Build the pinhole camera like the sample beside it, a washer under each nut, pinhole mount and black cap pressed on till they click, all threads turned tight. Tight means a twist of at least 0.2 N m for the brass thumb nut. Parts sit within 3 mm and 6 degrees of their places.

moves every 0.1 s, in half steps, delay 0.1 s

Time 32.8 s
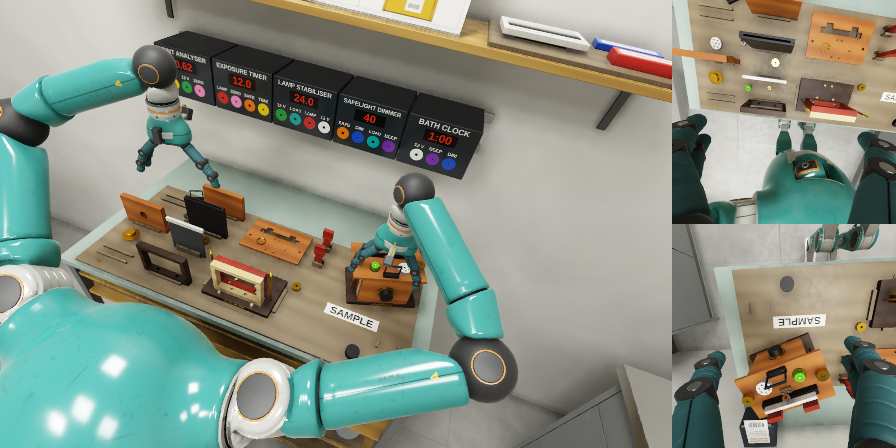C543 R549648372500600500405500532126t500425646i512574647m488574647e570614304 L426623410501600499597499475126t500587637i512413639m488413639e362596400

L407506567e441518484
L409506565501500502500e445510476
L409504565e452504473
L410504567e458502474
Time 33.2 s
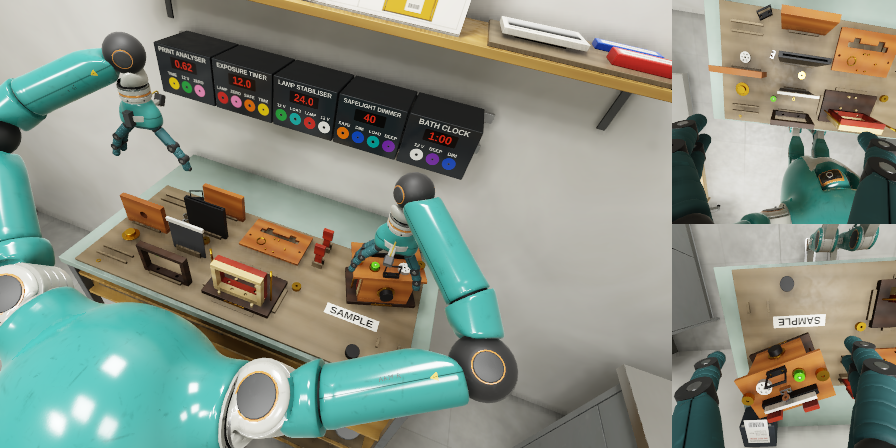C543 R549648372500600500405500532126t500425646i512574647m488574647e570614304 L406624425501600499597499475126t500587637i512413639m488413639e349600397

L412512566e466506481
L417522562e469516488
L429538553e471526494
L447554539e471528494
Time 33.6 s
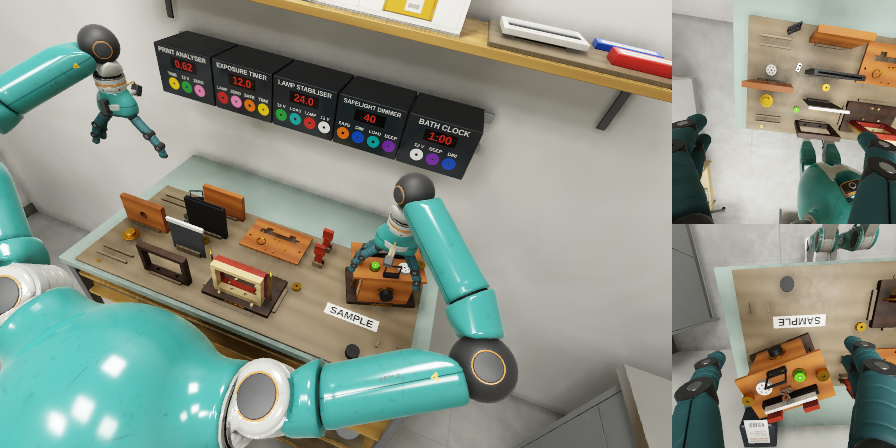C543 R549648372500600500405500532126t500425646i512574647m488574647e570614304 L388627438501600499597499475126t500587637i512413639m488413639e341602393

L465568526
L481572514
L492570506
L498570501
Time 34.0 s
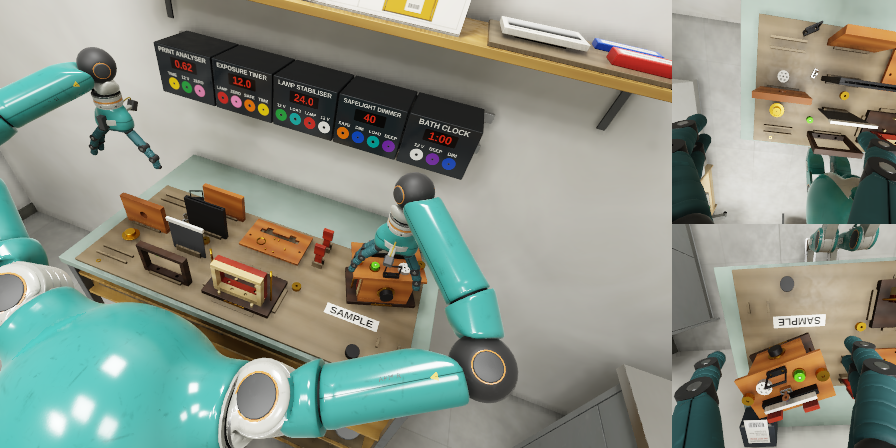C543 R549648372500600500405500532126t500425646i512574647m488574647e570614304 L381642443500600500597500475126t500587637i512413639m488413639e335608392

L500570500
L500570500
L500568500
L500568500
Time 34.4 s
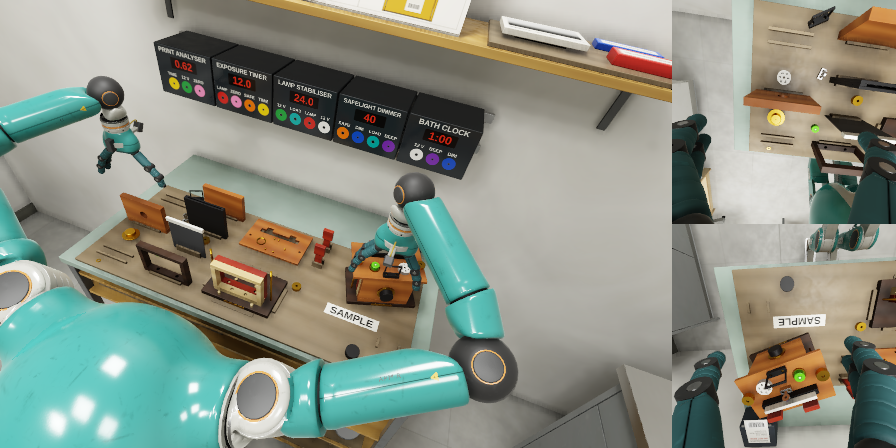C543 R549648372500600500405500532126t500425646i512574647m488574647e570614304 L381657443500600500597500475126t500587637i512413639m488413639e331613391

L500566500e491508494
L500562500
L502542499
L500520500
